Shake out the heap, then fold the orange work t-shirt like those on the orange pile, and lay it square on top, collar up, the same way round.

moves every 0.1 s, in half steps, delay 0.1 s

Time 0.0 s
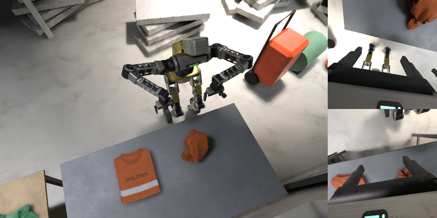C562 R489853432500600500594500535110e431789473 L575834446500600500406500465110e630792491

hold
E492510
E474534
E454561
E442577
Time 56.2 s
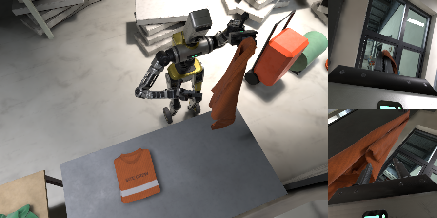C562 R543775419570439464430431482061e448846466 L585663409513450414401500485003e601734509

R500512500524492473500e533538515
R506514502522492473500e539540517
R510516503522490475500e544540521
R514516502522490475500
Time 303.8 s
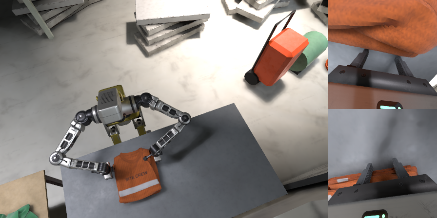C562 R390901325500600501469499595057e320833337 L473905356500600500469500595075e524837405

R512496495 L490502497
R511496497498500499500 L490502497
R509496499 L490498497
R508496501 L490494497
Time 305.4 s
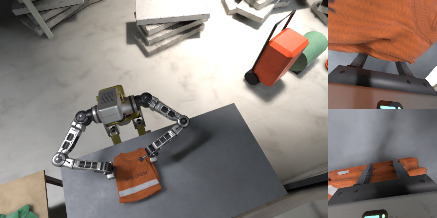C562 R395898326500600500469500595057e324832335 L466900354500600500469500595075e521836400

L498496499
hold
L500500500
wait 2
L498498499
L496496499
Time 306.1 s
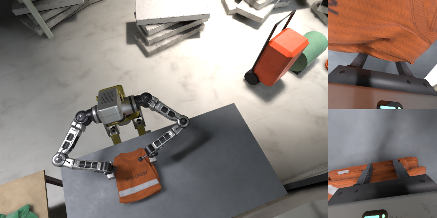C562 R395898326500600500469500595057e325832335 L465899353500600500469500595075e521836399

L494492498
L492490498
L492492499
L494496500
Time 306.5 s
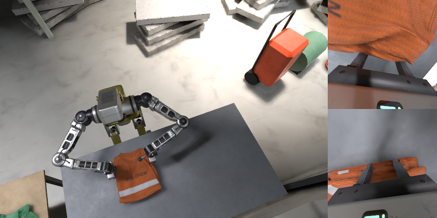C562 R395898326500600500469500595057e325832335 L464898353500600500469500595075e520836398

L496498499
hold
hold
R494500498 L510498503
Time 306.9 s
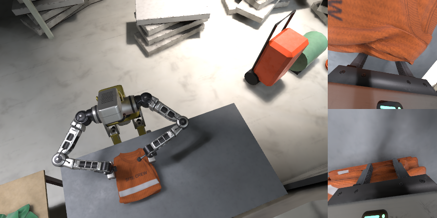C562 R395898326500600500469500595057e325832335 L464897353500600500469500595075e520835398

R487498496 L517498507
R479496493 L526496510501502498500
R473494492 L532492512
R471488491 L533486515500500500500
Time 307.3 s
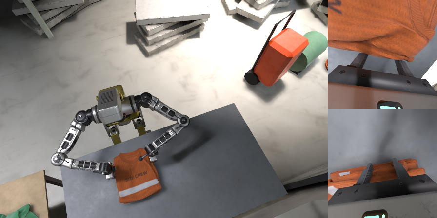C562 R392897325500600500469500595057e321832337 L468896355500600500470500595075e523834402

R471482493 L531482514
R472476495 L527480513
R476472497 L525476512
R478470497 L523474514
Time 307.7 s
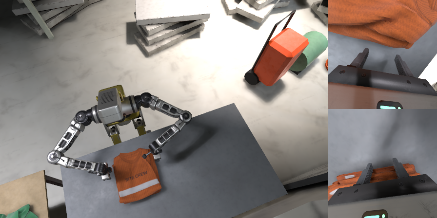C562 R386893323500600500469500595057e315829339 L474892358500600500470500595075e526832409

R479468500 L520472515
R480468502 L519470512
R482468505 L517468512
R483468507 L515468513
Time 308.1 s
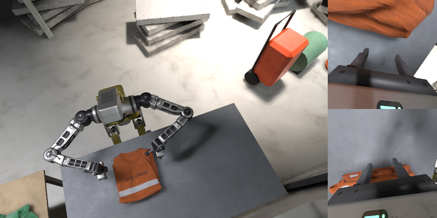C562 R381886323500600500469500595057e311827342 L479886361500600500469500595075e529829414

R485468508 L513468511e507480517
R491474510 L510474509
R494482506 L506480506
R497490503 L503490503
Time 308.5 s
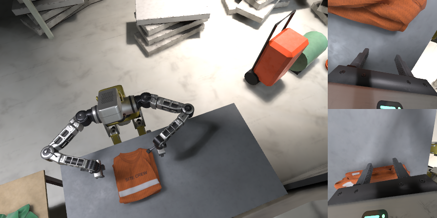C562 R378880325500600500469500595057e308825344 L482880363500600500469500595075e530826417

L500496500
R500500500
hold
B499500500
B492500500
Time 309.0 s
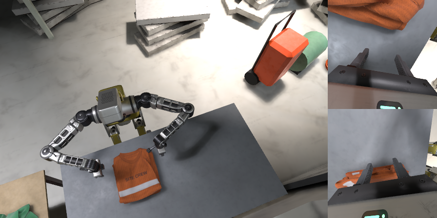C562 R378879325500600500469500595057e308825344 L482878363500600500469500595075e530826417

B480500500
R499498504501500498500 B466500500
R499498504 B454500500
B446500500
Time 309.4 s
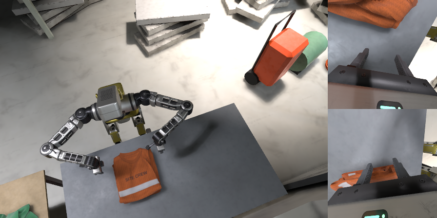C562 R375879335501600500469500595057e304825357 L478879373500600500469500595075e526826430

B441500500
B440500500
B442500500
B448500500
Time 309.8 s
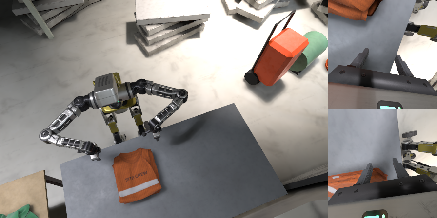C562 R367879360501600500469500595057e296825382 L471878398500600500470500595075e518826454

B457500500
B468500500
L501502498 B482500500
hold
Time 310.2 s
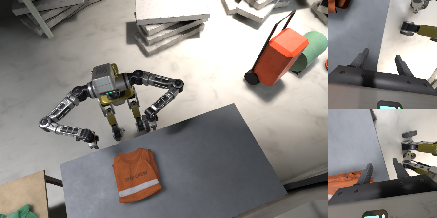C562 R362879377501600500469500595057e291825396 L465878415500600500470500595075e513826469

hold
hold
hold
hold
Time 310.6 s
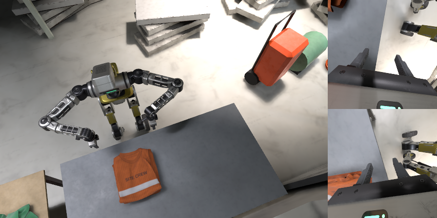C562 R362879377501600500469500595057e292825396 L465879415500600500469500595075e513826468

hold
hold
hold
hold
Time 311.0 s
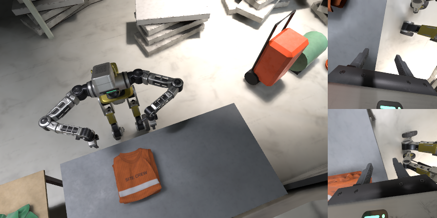C562 R362879377501600500469500595057e292825396 L465879415500600500469500595075e513826468

hold
hold
hold
hold
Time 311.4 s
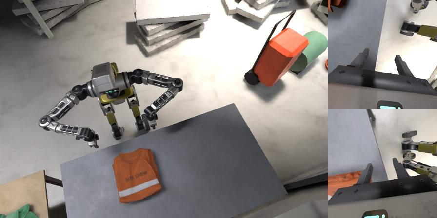C562 R362879377501600500469500595057e292825396 L465879415500600500470500595075e513826468

done
